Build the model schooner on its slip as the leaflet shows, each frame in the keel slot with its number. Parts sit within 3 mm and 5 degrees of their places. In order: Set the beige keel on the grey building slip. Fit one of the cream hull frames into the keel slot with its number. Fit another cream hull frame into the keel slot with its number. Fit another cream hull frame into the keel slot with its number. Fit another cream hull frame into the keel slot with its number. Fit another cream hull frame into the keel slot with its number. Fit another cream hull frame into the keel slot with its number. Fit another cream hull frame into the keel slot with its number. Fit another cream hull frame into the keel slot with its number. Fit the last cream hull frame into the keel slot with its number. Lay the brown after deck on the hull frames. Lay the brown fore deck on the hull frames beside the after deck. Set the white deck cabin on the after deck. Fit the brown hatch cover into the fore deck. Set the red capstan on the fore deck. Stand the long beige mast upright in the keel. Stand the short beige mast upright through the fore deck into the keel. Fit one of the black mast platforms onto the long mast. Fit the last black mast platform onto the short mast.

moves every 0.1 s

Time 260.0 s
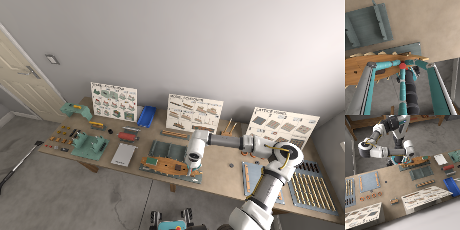C552 R525730318501600497558498419012t500487699i511507700m490507700e609639303

hold
hold
Rt500500501i499499500m500499500
R498498499t500501500i500500501m500500501
Rt500499500i501500500m499501500
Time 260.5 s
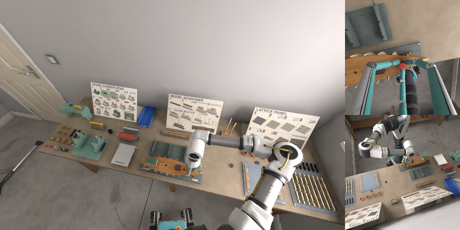C552 R525730318501600498558498419015t500486700i512507701m489507701e609639303

R499498499t500499499i501501499
Rt500498499i502501499m498501499
Rt500497500
Rt500494501i505503500m494503500
Rt500496501m495502500
